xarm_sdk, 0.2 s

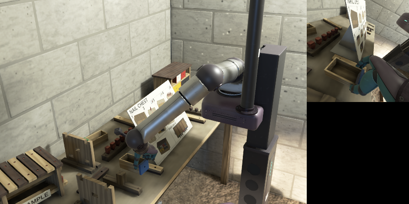R 296 422 93, 25 0 -97, -1 -100 -1, 54, tips 15 9 124, 23 78 126, 7 78 125, -10 42 57, -22 41 51. Base. Camera -397 1360 930, 50 -75 -43, -84 -54 -3
arm.set_servo_cartesian([296.0, 422.0, 93.3, -179.6, -14.3, -0.6])
arm.set_gripper_position(474)
arm.move_thumb(15.2, 9.4, 124.3)
arm.move_index(23.4, 78.0, 125.7)
arm.move_middle(6.6, 77.8, 125.3)
arm.move_ring(-10.3, 41.6, 56.9)
arm.move_little(-21.7, 41.4, 51.5)
base.move(0.0, 0.0, 0.0)

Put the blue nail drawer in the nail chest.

arm.set_servo_cartesian([305.7, 422.0, 174.9, -179.9, -13.7, -0.6])
arm.set_gripper_position(342)
arm.move_thumb(16.1, 21.6, 123.3)
arm.move_index(22.8, 71.7, 125.1)
arm.move_middle(6.5, 71.4, 124.0)
arm.move_ring(-10.2, 42.4, 56.0)
arm.move_little(-21.2, 41.0, 51.7)
base.move(0.1, 0.2, 0.0)
